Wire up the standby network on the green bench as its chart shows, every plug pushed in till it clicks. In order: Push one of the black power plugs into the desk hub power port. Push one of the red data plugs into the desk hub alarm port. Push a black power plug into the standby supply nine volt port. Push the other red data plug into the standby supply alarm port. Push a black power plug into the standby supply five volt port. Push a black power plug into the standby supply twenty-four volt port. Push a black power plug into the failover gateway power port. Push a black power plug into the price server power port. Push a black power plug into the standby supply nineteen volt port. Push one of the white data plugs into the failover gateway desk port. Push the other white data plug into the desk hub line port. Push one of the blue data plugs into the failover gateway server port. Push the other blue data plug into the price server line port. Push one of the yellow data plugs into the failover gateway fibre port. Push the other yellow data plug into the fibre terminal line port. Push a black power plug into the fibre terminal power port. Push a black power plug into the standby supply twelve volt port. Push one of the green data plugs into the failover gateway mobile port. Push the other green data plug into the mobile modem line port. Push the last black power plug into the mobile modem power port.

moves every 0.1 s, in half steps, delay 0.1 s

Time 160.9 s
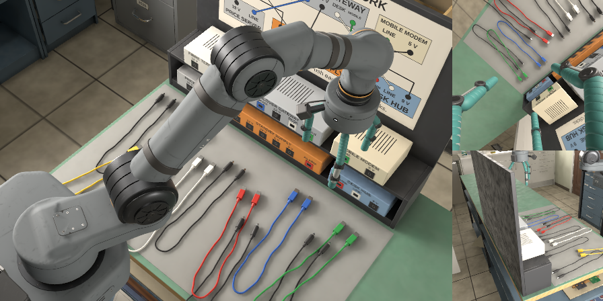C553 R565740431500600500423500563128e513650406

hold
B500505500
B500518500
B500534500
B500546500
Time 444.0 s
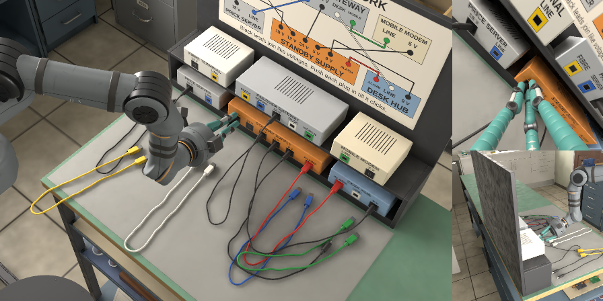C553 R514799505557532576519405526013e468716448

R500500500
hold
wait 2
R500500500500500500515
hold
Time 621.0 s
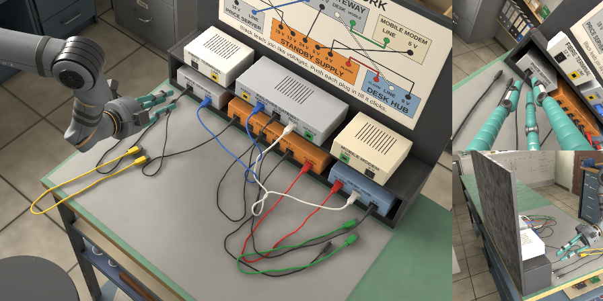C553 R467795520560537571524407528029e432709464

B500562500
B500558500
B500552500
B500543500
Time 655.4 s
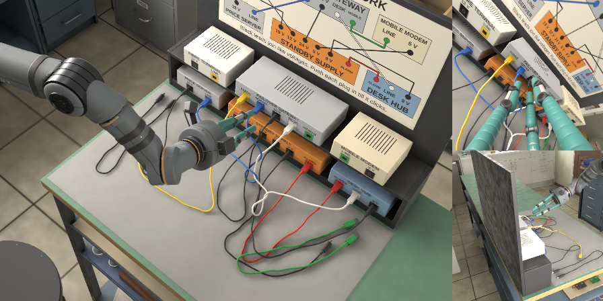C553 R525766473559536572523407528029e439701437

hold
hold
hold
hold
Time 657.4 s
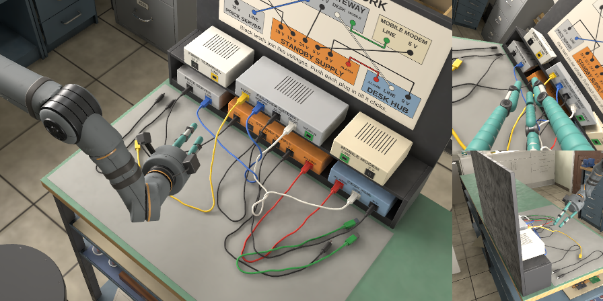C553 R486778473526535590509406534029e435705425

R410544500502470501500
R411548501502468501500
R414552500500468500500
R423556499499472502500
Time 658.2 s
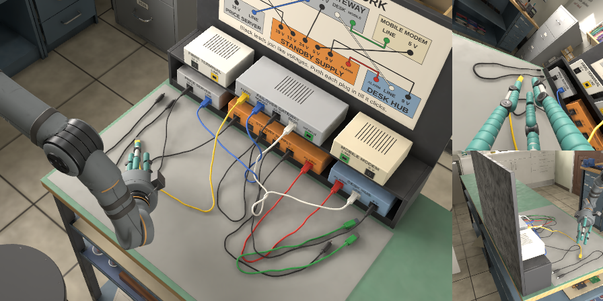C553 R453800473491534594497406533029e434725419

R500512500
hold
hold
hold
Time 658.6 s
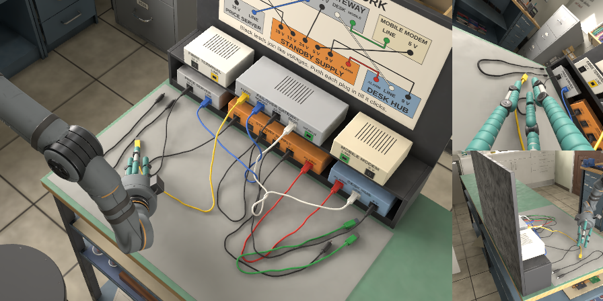C553 R453803473491534594497406534029e434726419

R499500511500498500496
R498500519
R498500523
R497500521
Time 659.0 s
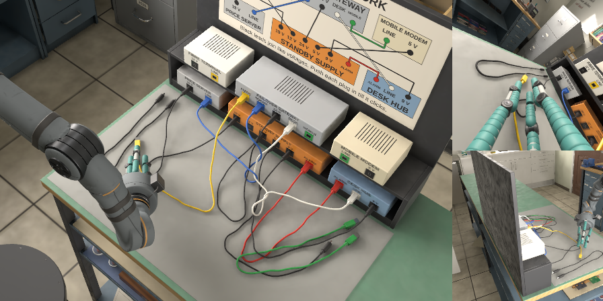C553 R453803476490534594496406534025e434726422

R497500521500498500500
R497500521
R498500523
R499500522500498500500
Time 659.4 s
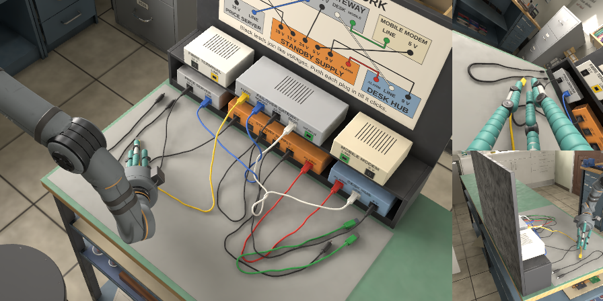C553 R452803480489534593496406534025e435725424

R497502521
R497502521
R497506521500498500500
R498510519
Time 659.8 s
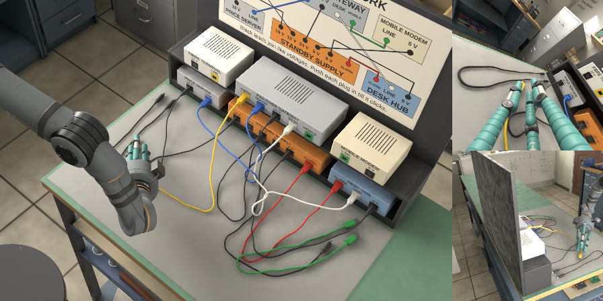C553 R452803485488534593496406534025e436725428

R498514514
R500518509
R499520506
R500520504
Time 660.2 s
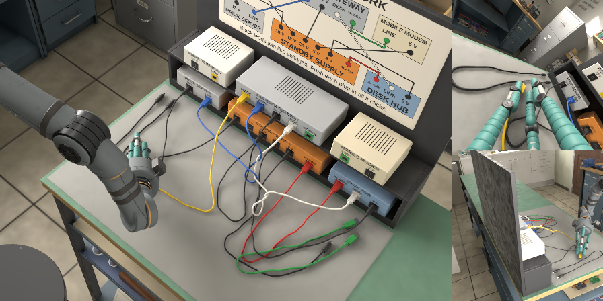C553 R451806488487534593495406534025e436729430

R501518503
R500514500498500499475
hold
hold
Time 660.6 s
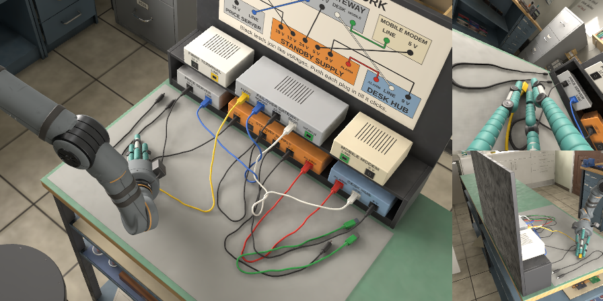C553 R451808488487533593495406533023e435732431

R500510500
R500502500
R500480500
R500456500
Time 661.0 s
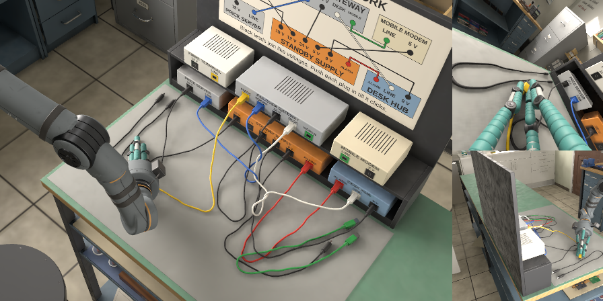C553 R451808488487534593495406534017e436729431

R500446500
R497452501
R497472501
hold
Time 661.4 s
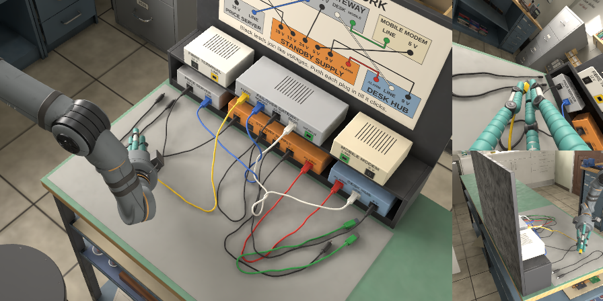C553 R451798488488535593495407535016e437718431

hold
R500500500
hold
hold
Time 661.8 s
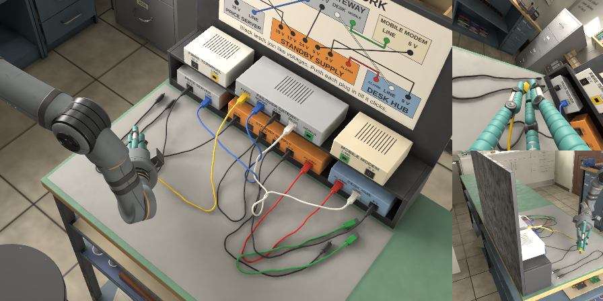C553 R451798488487535593495406534016e437718431

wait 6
R513488506500508500500
R529478513500518500500
R541470521500526500500
R548464525500532500500
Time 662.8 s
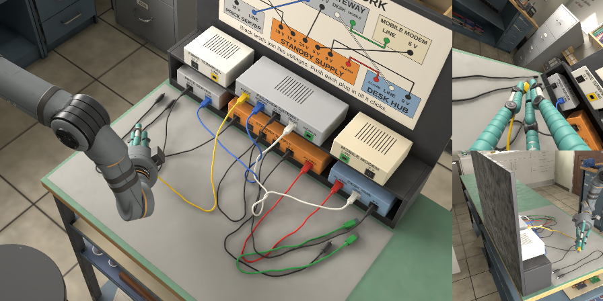C553 R455795490495535594498406535016e436714432

R554462527500534500500
R554462527502534501500
R554462527502534501500
R554462525500534500500
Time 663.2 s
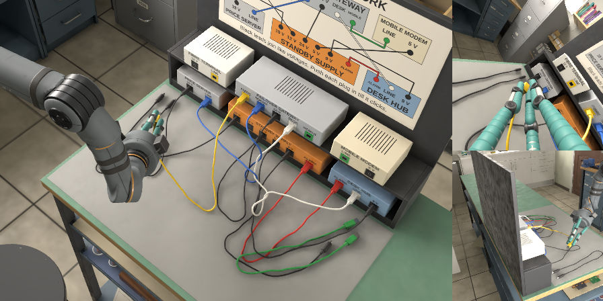C553 R466787496519534592507406534016e434704438

R554462527500534500500
R554462527500534500500
R554462525501534498500
R554464525501534498500
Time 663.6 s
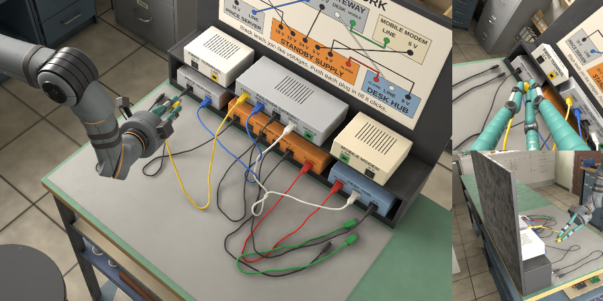C553 R477779501539535585515406531016e432697445

R553470529500532500500
R550478534500528500500
R541490535500516500500
R530502531500506500500
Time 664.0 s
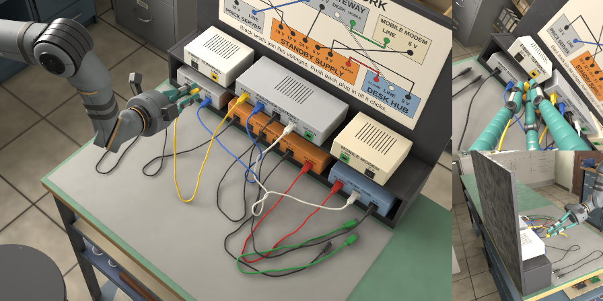C553 R489773508558534574522406527016e429690460

R519504520
hold
R502500501
hold
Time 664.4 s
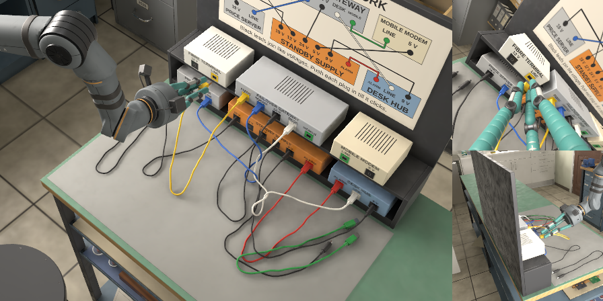C553 R493773512559534573522406526016e430691462

hold
hold
hold
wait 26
R506498507497500501500
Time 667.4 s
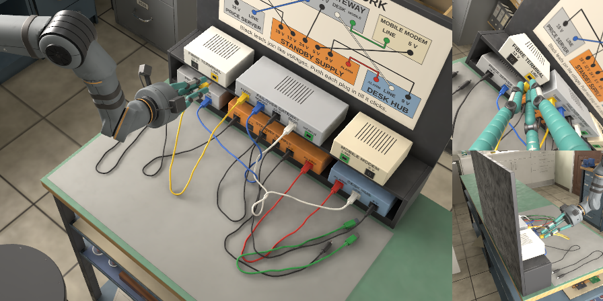C553 R493773512559534573522406527016e430691462

R511496514496500503500
R512496517
R509500513
R507500510
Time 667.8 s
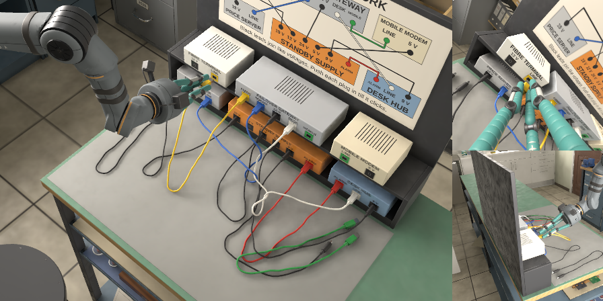C553 R495773514559536572523407528016e431690465

R507500508
R509500509
R508500511
R509500513
